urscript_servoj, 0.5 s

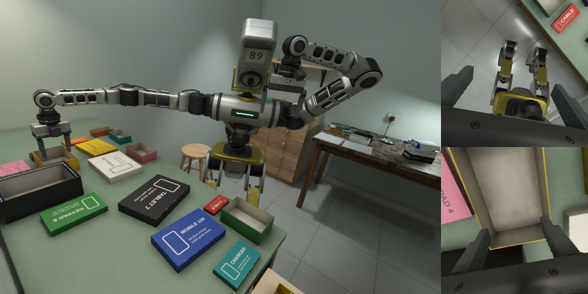R joints 101 81 -104 40 94 -89 80, 322 -717 90, 0 0 -100, -86 52 0, 70. L joints 151 37 -99 113 -35 98 -104, 255 113 354, 0 0 -100, 0 -100 0, 110. Torso joints 338. Base. Camera 1002 -29 526, -91 -6 -41, -12 99 11
servoj([1.7601, 1.4051, -1.8084, 0.6895, 1.6334, -1.5618, 1.3930]) # right
rq_move(92) # right
servoj([2.6297, 0.6430, -1.7271, 1.9688, -0.6069, 1.7060, -1.8163]) # left
rq_move(0) # left
set_torso([0.338])
set_base([0.000, 0.000, 0.0000])

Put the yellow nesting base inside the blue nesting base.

servoj([1.7180, 1.4103, -1.8324, 0.7028, 1.6779, -1.5119, 1.3942]) # right
servoj([2.6305, 0.6416, -1.7265, 1.9646, -0.6054, 1.7091, -1.8171]) # left
set_torso([0.337])
set_base([0.000, 0.000, -0.0002])
